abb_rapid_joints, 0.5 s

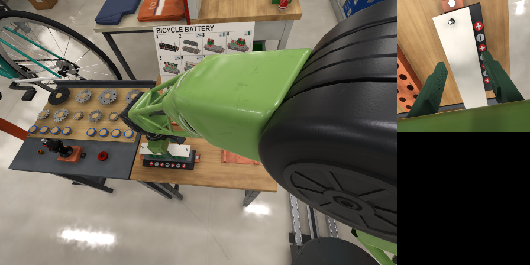R joints -11 44 87 -3 53 -27, 920 162 89, -6 -5 -100, -64 77 0, 58. Torso joints 560. Camera 595 225 727, 41 -25 -88, -69 -71 -12
MoveAbsJ [-11.3,44.4,87.1,-2.6,52.5,-26.8], vmax, fine, tool0;
g_MoveTo 57.9;
Set_torso [560.0];

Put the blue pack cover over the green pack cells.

MoveAbsJ [-6.4,41.7,90.0,-2.7,51.5,-31.6], vmax, fine, tool0;
g_MoveTo 69.9;
